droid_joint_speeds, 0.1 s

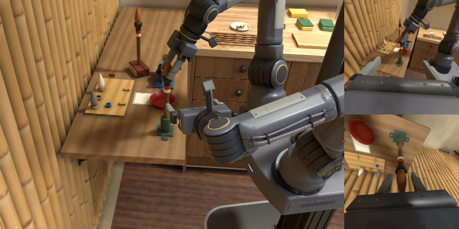R joints -31 0 -6 110 -30 53 26, 432 -137 254, 46 6 -89, -14 99 0, 50. L joints 17 9 7 97 49 84 72, 420 151 325, 5 -94 -33, -100 -5 -1, 110. Torso joints 501. Base. Camera 611 853 860, -16 -77 -61, -99 17 4

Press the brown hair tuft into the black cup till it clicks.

[-0.04, -0.10, 0.03, 0.00, 0.01, 0.12, 0.02, 0.55, 0.00, 0.00, 0.00, 0.00, 0.00, 0.00, 0.00, 0.00, 0.000, 0.000, 0.000, 0.00]
